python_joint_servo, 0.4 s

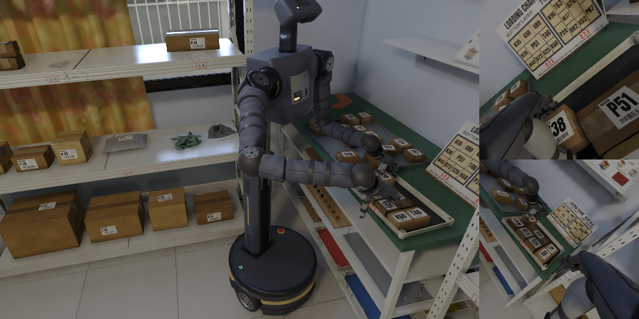R joints 55 49 -60 85 104 -62 -56, 559 -194 246, 3 13 -99, 23 96 14, 96, tips 15 -12 123, 21 106 124, 4 106 125, -13 107 122, -28 104 102. L joints 0 12 -19 104 -24 -91 75, 448 260 68, 0 0 -100, -55 -84 0, 69, tips 15 -2 125, 21 -86 126, 4 -86 125, -13 -85 121, -27 -84 109. Torso joints 873. Base. Camera 806 -1077 940, -60 61 -52, 73 68 -4
right.servo_j([0.967, 0.853, -1.048, 1.475, 1.815, -1.074, -0.983])
right.gripper.move(0.096)
right.move_thumb(0.015, -0.012, 0.123)
right.move_index(0.021, 0.106, 0.124)
right.move_middle(0.004, 0.106, 0.125)
right.move_ring(-0.013, 0.107, 0.122)
right.move_little(-0.028, 0.104, 0.102)
left.servo_j([-0.002, 0.213, -0.328, 1.817, -0.427, -1.583, 1.304])
left.gripper.move(0.069)
left.move_thumb(0.015, -0.002, 0.125)
left.move_index(0.021, -0.086, 0.126)
left.move_middle(0.004, -0.086, 0.125)
left.move_ring(-0.013, -0.085, 0.121)
left.move_little(-0.027, -0.084, 0.109)
torso.move(0.873)
base.move(0.000, 0.000, 0.000)

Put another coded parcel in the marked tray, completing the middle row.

left.servo_j([-0.014, 0.204, -0.331, 1.743, -0.441, -1.509, 1.343])
left.gripper.move(0.054)
left.move_thumb(0.014, -0.013, 0.125)
left.move_index(0.021, -0.080, 0.126)
left.move_middle(0.004, -0.083, 0.125)
left.move_ring(-0.013, -0.083, 0.121)
left.move_little(-0.027, -0.083, 0.109)
